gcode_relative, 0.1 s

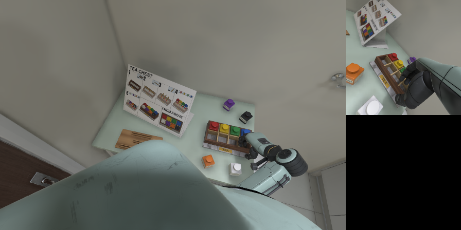R 511 159 130, 1 5 -100, 36 93 5, 40, tips 19 27 149, 31 85 150, 8 86 150, -13 48 80. Base. Head 62 57. Camera 64 62 893, 26 48 -84, 88 -47 0

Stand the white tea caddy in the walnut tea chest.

G91 G1 X-16.0 Y-11.6 Z-4.4 A-0.1 B-0.2 C2.2 S40.0
